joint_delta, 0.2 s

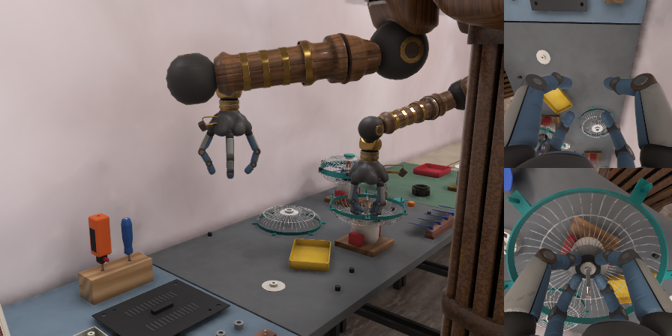R joints 33 72 -114 120 62 -80 2, 469 -36 122, 0 0 -100, -2 100 0, 42, tips 0 -31 178, 31 0 178, 0 31 178, -31 0 179. L joints 75 83 -94 116 82 -89 -73, 579 418 299, 0 0 -100, 41 91 0, 87, tips 0 54 179, 53 0 179, 0 -53 179, -53 0 179. Torso joints 475. Base. Camera -731 1031 653, 86 -45 -24, -47 -89 0

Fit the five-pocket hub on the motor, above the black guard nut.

R522450527500475450737485t500514493i481500491m500482491r520500489 L500499499500499501500501t500500500i500500500m500500500r500500500 T501 B500500500
